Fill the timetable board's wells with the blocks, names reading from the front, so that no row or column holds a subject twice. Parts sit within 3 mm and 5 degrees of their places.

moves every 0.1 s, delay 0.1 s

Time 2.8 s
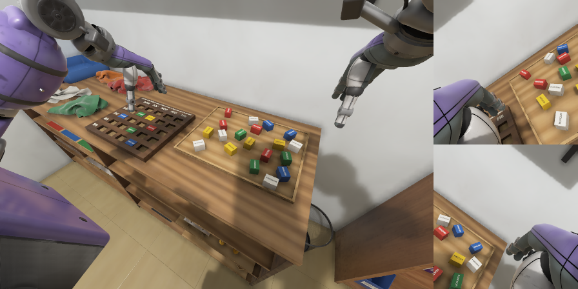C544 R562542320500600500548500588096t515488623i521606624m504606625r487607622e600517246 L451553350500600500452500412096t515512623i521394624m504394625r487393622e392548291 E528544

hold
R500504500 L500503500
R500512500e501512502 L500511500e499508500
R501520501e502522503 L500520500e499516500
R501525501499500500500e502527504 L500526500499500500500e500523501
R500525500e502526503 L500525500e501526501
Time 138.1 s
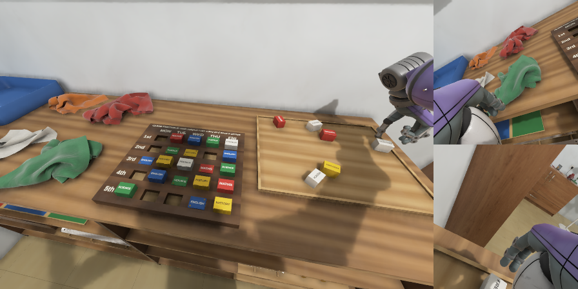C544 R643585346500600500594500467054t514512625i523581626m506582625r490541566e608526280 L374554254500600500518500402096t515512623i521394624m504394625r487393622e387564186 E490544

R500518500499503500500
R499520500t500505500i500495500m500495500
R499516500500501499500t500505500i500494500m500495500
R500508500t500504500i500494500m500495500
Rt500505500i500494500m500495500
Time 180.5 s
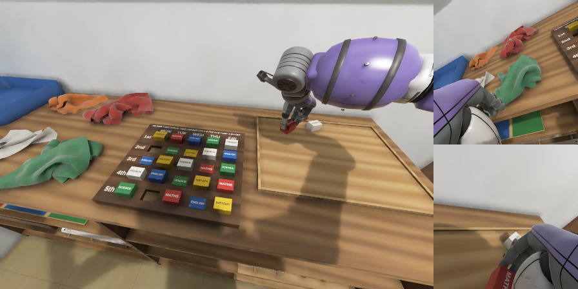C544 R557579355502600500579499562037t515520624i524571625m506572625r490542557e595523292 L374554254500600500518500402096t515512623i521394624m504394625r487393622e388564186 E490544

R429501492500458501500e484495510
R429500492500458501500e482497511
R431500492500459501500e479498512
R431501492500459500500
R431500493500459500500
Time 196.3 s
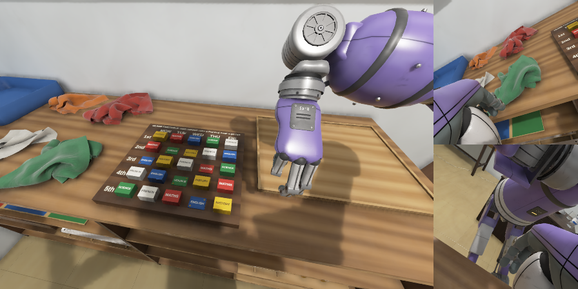C544 R533563294499600501482501402050t515514625i524580626m506579625r490540566e599528289 L374554254500600500518500402096t515512623i521394624m504394625r487393622e387564186 E490544

R501500500499500499500
R500500500
hold
hold
hold
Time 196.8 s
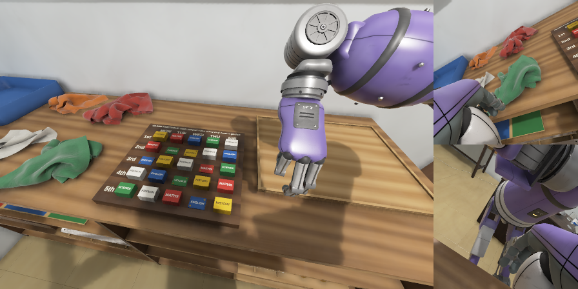C544 R534563294500600500482500402050t515514625i524580626m506579625r490540566e599528289 L374554254500600500518500402096t515512623i521394624m504394625r487393622e387564186 E490544

hold
hold
hold
hold
hold
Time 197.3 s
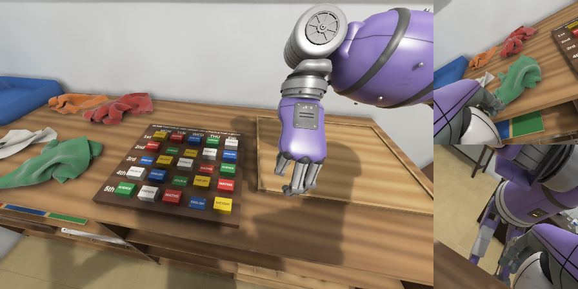C544 R534563294500600500482500402050t515514625i524580626m506579625r490540566e599528289 L374554254500600500518500402096t515512623i521394624m504394625r487393622e387564186 E490544

hold
hold
hold
hold
hold
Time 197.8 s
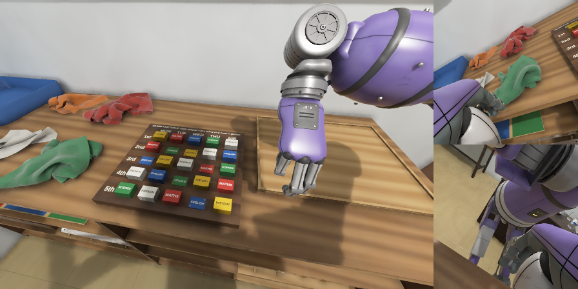C544 R534563294500600500482500402050t515514625i524580626m506579625r490540566e599528289 L374554254500600500518500402096t515512623i521394624m504394625r487393622e387564186 E490544

done
